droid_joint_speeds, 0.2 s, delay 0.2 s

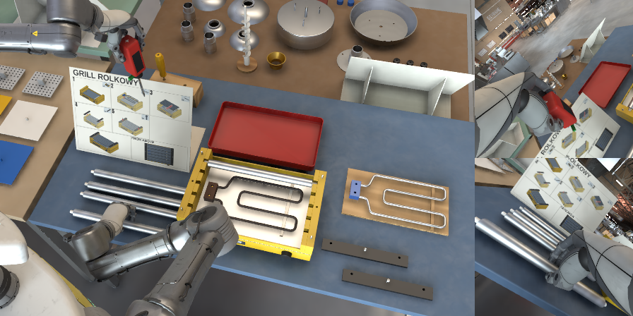R joints 71 0 -113 114 12 -94 121, 359 198 24, 15 6 -99, 91 39 16, 19, tips 16 33 134, 25 68 135, 6 69 135, -11 68 131. L joints 111 82 -91 117 84 -68 62, 643 297 466, 0 0 -100, -100 0 0, 36, tips 14 -24 134, 26 -75 135, 7 -76 135, -11 -47 60. Torso joints 758. Base. Camera 146 -482 1280, 41 36 -84, 61 -79 -4

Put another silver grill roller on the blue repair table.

[0.00, 0.00, 0.00, -0.01, 0.00, 0.01, 0.00, 0.79, 0.000, -0.012, 0.001, 0.000, 0.010, 0.000, 0.000, 0.010, 0.000, 0.000, 0.010, 0.000, 0.00, 0.00, 0.00, 0.00, 0.00, 0.00, 0.00, 0.80, 0.000, 0.000, 0.000, 0.000, 0.000, 0.000, 0.000, 0.000, 0.000, 0.000, 0.000, 0.000, 0.000, 0.000, 0.000, 0.00]
